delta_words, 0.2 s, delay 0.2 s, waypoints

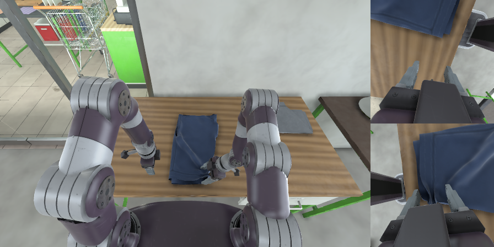R 96 811 313, -53 85 -1, 0 1 100, 66. L -150 714 323, 0 100 0, 1 0 -100, 66. Base. Head 0 52. Camera 1048, 0 79 62, 100 0 0

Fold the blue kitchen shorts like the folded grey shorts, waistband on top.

R right 4 up 26 tipright 12 open 9 L right 27 down 16 near 2 cw 1 open 9 B500500500 E497500
